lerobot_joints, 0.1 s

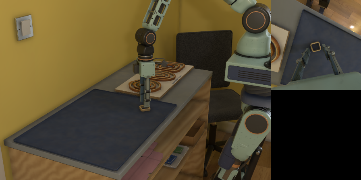R joints -5 48 25 113 -41 28 20, 428 193 51, 0 1 -100, -64 77 1, 52. Torso joints 433. Base. Camera -189 1521 693, 41 -83 -38, -89 -45 0
{"j1.pos": -4.9, "j2.pos": 47.7, "j3.pos": 25.0, "j4.pos": 113.2, "j5.pos": -41.1, "j6.pos": 27.8, "j7.pos": 19.9, "grip.pos": 38, "t1.pos": 432.8, "forward.pos": 0.0, "left.pos": 0.0, "turn_left.pos": 0.0}

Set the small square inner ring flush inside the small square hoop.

{"j1.pos": -5.6, "j2.pos": 48.8, "j3.pos": 24.1, "j4.pos": 113.1, "j5.pos": -41.9, "j6.pos": 26.7, "j7.pos": 20.1, "grip.pos": 38, "t1.pos": 432.8, "forward.pos": 0.0, "left.pos": 0.0, "turn_left.pos": 0.0}
